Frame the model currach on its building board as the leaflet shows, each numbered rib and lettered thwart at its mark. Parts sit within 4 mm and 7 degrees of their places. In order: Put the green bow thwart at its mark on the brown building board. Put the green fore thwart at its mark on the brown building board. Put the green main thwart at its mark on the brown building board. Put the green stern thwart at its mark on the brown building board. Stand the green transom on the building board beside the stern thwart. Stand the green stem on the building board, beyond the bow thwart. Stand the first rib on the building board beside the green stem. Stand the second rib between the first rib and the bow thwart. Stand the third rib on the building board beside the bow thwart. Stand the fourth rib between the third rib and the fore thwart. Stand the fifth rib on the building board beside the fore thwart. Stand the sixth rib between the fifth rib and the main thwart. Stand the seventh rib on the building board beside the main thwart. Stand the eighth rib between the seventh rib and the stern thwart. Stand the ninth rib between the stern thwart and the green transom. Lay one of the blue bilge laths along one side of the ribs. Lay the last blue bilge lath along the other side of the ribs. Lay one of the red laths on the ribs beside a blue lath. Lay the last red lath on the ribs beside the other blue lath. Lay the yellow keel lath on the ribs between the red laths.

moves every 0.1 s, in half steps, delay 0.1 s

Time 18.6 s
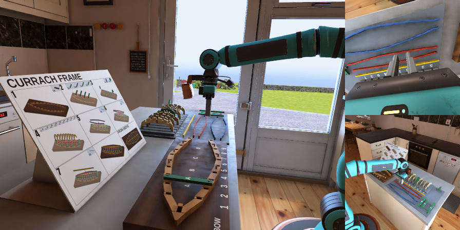C513 R541558498500600499479499402021

R529508630
R529510630
R531510628
R529512630
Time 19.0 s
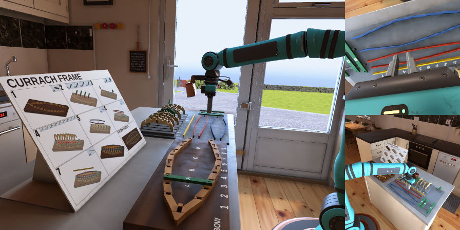C513 R547560521500600499479499402021

R531514628
R529516630
R530518622
R526520613
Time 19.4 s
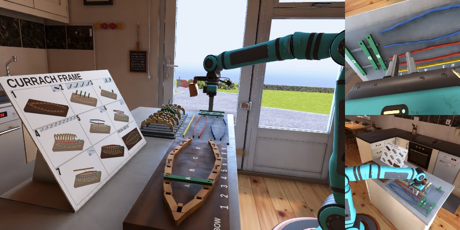C513 R552563544500600499479499402021

R522522594
R516522572
R511520545
R506514522
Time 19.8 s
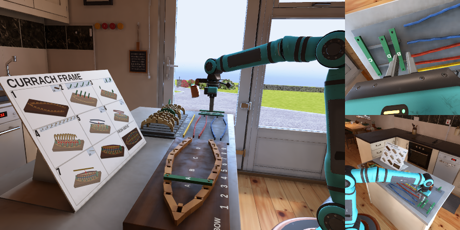C513 R556567560500600500479500402021

hold
hold
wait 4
R501496495
hold
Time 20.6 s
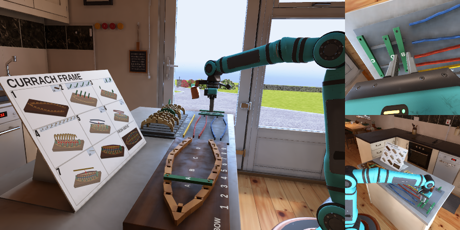C513 R556568562500600500479500402021

hold
hold
hold
R502516499
R501530497
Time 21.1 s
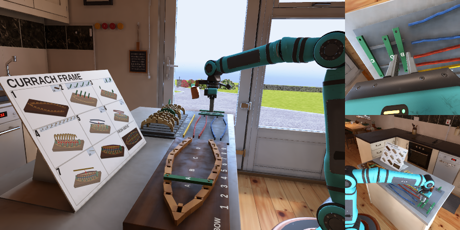C513 R556568561500600500479500402021

R501532497
R502520496
R503508498
hold
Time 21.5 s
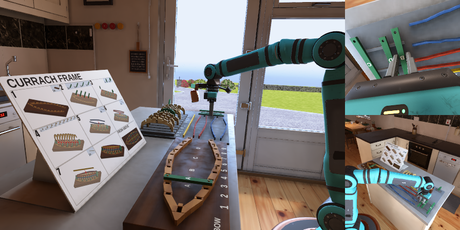C513 R556573561500600500479500402021

hold
R501496497500500500479
hold
hold
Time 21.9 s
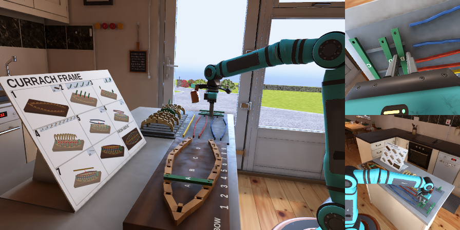C513 R556574561500600500479500402017

hold
R502498499
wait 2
R499474491
R495450477
R489432448
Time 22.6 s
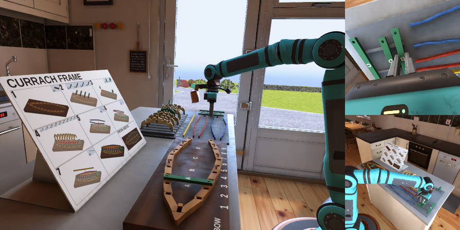C513 R556573561500600500479500402014

R485432418
R480444393
R476456379
R473470374
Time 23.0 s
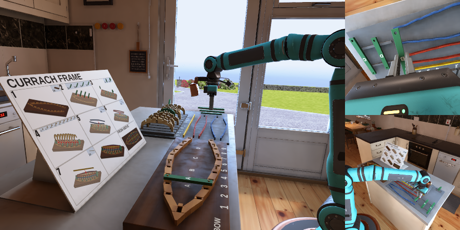C513 R553562549500600501479501402014

R472480372
R473488371
R473492371
R472494369
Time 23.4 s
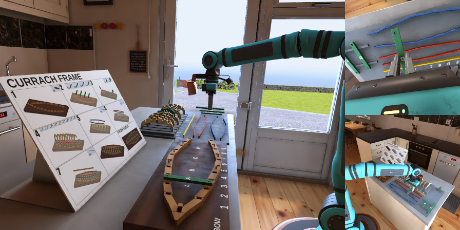C513 R548558527501600501479501402014

R472494369
R472496369
R472496369
R472498369
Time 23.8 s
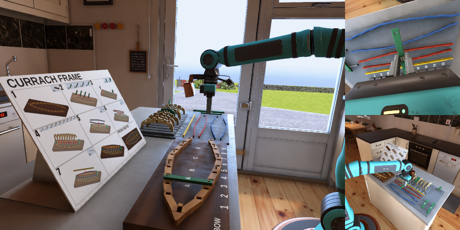C513 R543558505501600501479501402014

R472498369
R472496369
R472496369
R472498369
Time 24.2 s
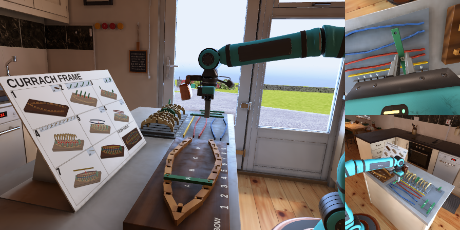C513 R538557482500600501479501402014

R471500370
R471498370
R471498370
R472498369
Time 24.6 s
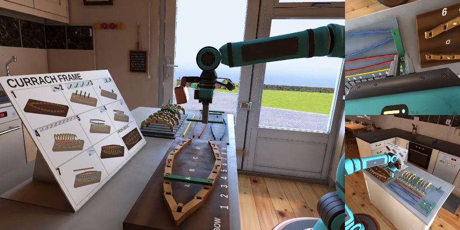C513 R532557459500600501479501402014

R472500369
R472502369
R471502370
R471504370
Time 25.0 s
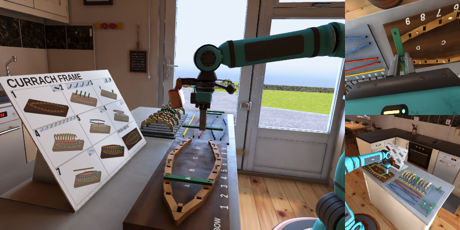C513 R527557437500600501479501402014

R471504370
R471504370
R472508372
R472510377
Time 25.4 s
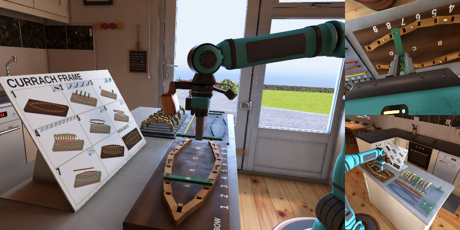C513 R521558414500600501479501402014

R474514385
R480516405
R484518428
R492516456
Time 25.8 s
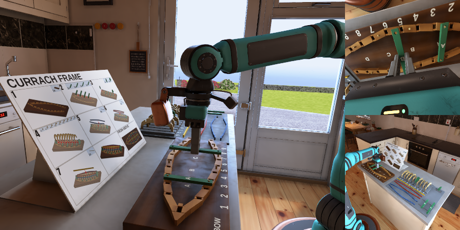C513 R517561394500600501479501402014

R495514477
hold
hold
hold
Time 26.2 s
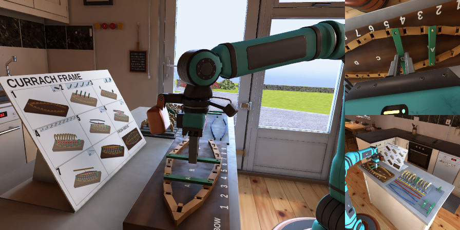C513 R515564388500600500479500402014

hold
hold
hold
R502498503
R503498505
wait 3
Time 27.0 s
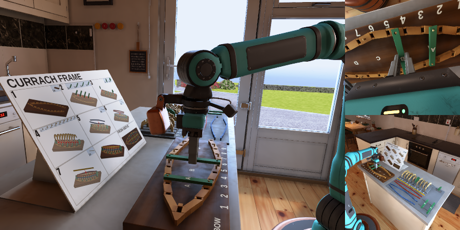C513 R515564388500600500479500402014

hold
R503500501
R503504501
R503506501
R501508502
R501508502
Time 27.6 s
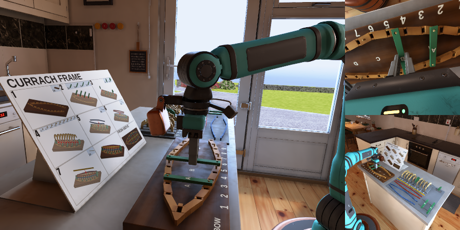C513 R515565388500600500479500402014

R501510502
R504510502
R504508502
R504504502
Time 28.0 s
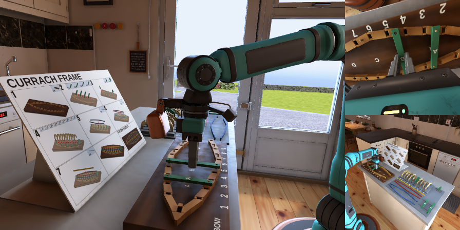C513 R515567388500600500479500402014

hold
hold
hold
R503498501500500500510
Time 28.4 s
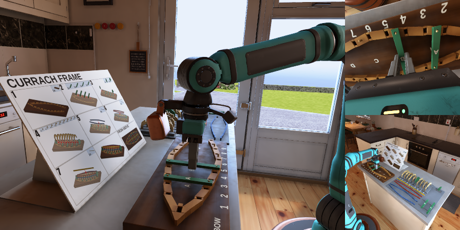C513 R515567388500600500479500402014

R503496501500500500507
hold
hold
hold
hold
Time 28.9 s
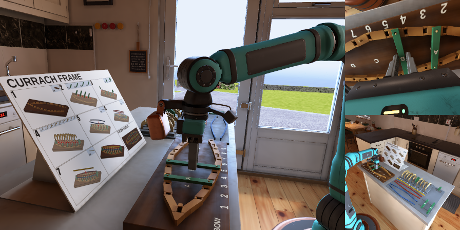C513 R515567388500600500479500402021

hold
R502472503
R504448507
R510432532
R517434562
R523448596
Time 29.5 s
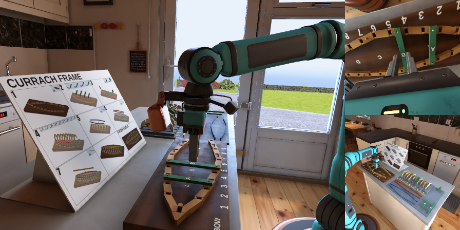C513 R516561389500600500479500402021

R528464616
R530478627
R531488631
R532494633
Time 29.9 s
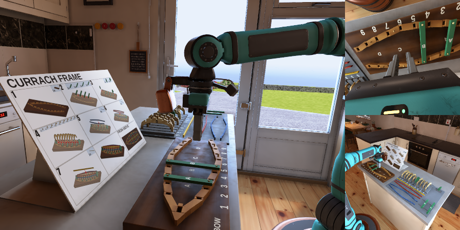C513 R520554408500600499479499402021

R532498633
R532502633
R531504631
R531504631
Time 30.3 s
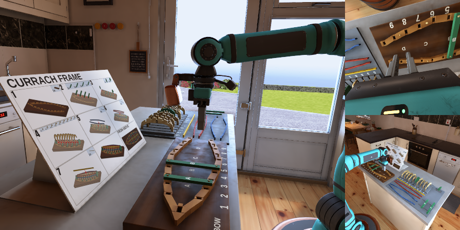C513 R525553431500600499479499402021

R532506633
R532506633
R532506633
R532506633
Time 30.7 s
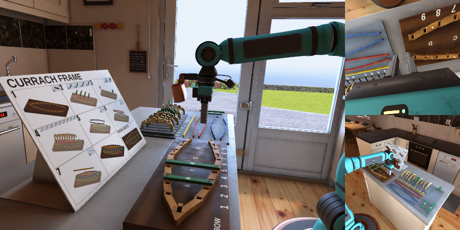C513 R531554454500600499479499402021

R532506633
R532506633
R532506630
R531506631
